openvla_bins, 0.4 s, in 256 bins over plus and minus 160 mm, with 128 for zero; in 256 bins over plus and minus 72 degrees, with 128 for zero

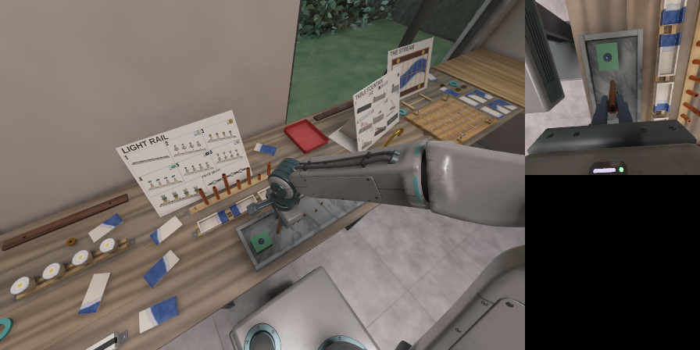R 56 138 590, 0 59 81, -49 -70 51, 16. Base. Head 60 54. Camera 717, 0 -58 -81

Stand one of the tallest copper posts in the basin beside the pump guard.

128 134 137 128 128 128 19 128 128 128 128 128
